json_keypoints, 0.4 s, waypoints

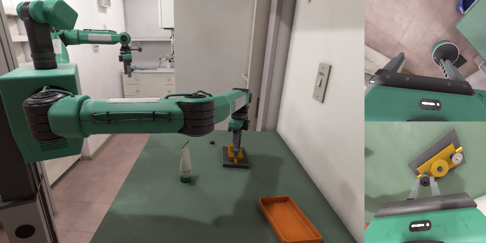R 738 -210 1103, 0 -1 -100, 82 57 0, 25. L 418 525 1319, 0 0 -100, 0 -100 0, 110. Base. Camera 189 -931 1546, 35 86 -36, 92 -38 -1
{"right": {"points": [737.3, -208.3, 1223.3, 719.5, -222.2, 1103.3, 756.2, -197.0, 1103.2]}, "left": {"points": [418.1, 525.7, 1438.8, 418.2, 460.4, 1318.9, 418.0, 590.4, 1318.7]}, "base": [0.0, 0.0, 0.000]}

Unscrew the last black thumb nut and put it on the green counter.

{"right": {"points": [735.0, -207.5, 1245.0, 725.5, -211.9, 1125.1, 744.2, -204.4, 1125.0]}, "left": {"points": [418.3, 525.3, 1438.6, 418.5, 460.3, 1318.6, 418.3, 590.3, 1318.6]}}
